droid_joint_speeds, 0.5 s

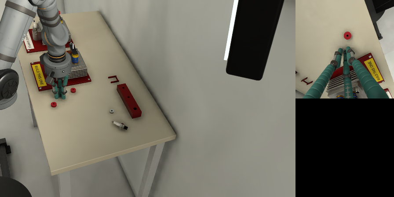R joints 33 -73 34 131 -5 17 -63, 412 101 864, 1 0 -100, -99 -17 -1, 16. Torso joints 780. Base. Camera 224 -830 1808, 40 59 -70, 89 -42 15

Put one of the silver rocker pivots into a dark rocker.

[-0.02, 0.02, -0.10, 0.01, -0.02, 0.11, -0.02, 0.92, 0.000, 0.000, 0.000, 0.000]
